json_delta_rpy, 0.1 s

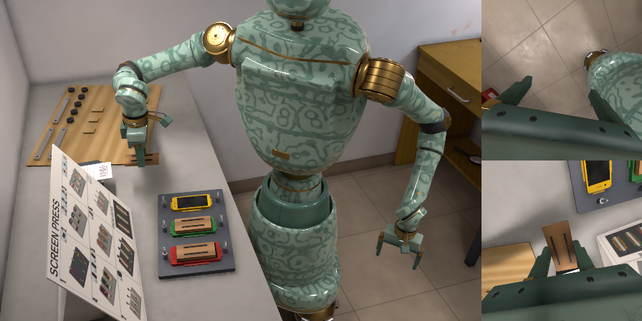R 431 -314 914, 0 -1 -100, 83 56 -1, 43. L 83 406 527, 1 0 -100, 0 -100 0, 110. Base. Camera 1240 459 1744, -69 -38 -61, -48 87 0

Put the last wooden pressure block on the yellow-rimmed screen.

{"right": {"position": {"x": 1.1, "y": 28.0, "z": -3.8}, "rotation": {"roll": 0.0, "pitch": 0.0, "yaw": 0.3}, "grip": 0.36}}
